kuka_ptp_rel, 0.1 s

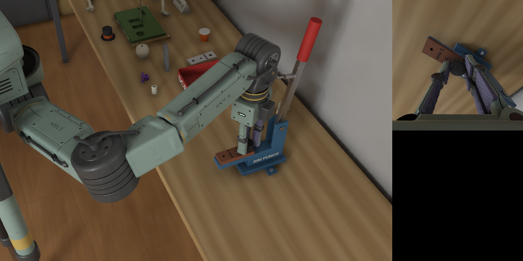R joints 93 104 -79 98 105 -98 80, 599 -337 82, 0 0 -100, 95 31 0, 28. Torso joints 556. Base. Camera -2 -875 927, 45 54 -71, 78 -63 1

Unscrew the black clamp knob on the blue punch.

PTP_REL {A1 -0.28, A2 -1.26, A3 1.03, A4 -0.05, A5 -1.03, A6 -1.25, A7 -12.56}
GRIP(18.4)
